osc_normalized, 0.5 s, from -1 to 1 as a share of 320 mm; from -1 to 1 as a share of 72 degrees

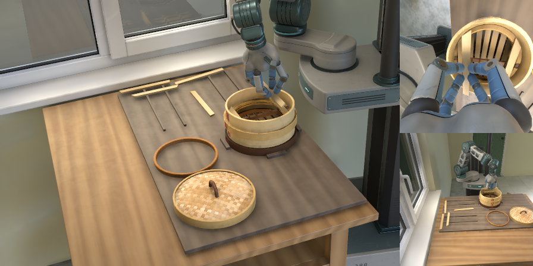R 319 201 170, -23 -6 -97, 84 -52 -17, 17, tips 0 -19 156, 18 0 156, 0 17 156, -20 0 156. Base. Camera 622 1754 1045, -4 -84 -54, -99 11 -8

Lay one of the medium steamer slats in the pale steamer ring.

[-0.002, 0.010, -0.008, -0.002, 0.000, -0.007, 0.97, 0.000, 0.000, 0.000, 0.000, 0.000, 0.000, 0.000, 0.000, 0.000, 0.000, 0.000, 0.000, 0.000, 0.000, 0.000]
